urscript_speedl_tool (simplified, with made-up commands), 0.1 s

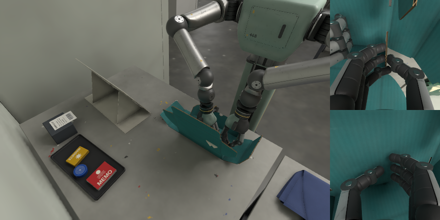R 187 764 572, 9 96 -26, 75 -23 -62, 11, tips 0 -11 139, 23 16 144, 0 18 146, -23 18 146. L 261 704 483, -23 94 -26, 76 1 -65, 0, tips 0 11 145, 23 -6 147, 0 -5 147, -23 8 139. Base. Camera 1583, -2 71 71, 100 3 0

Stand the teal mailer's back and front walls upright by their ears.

right: speedl(in_tool([0.000, 0.000, 0.000, 0.00, 0.00, 0.00]), a=5)
right: rq_move(216)
right: set_thumb([0.000, 0.000, 0.000])
right: set_index([0.000, 0.000, 0.000])
right: set_middle([0.000, 0.000, 0.000])
right: set_ring([0.000, 0.000, 0.000])
left: speedl(in_tool([0.050, 0.000, 0.017, 0.01, -0.17, -0.01]), a=5)
left: rq_move(254)
left: set_thumb([0.000, 0.000, 0.000])
left: set_index([0.000, 0.000, 0.000])
left: set_middle([0.000, 0.000, 0.000])
left: set_ring([0.000, 0.000, 0.000])
set_base([0.000, 0.000, 0.00])
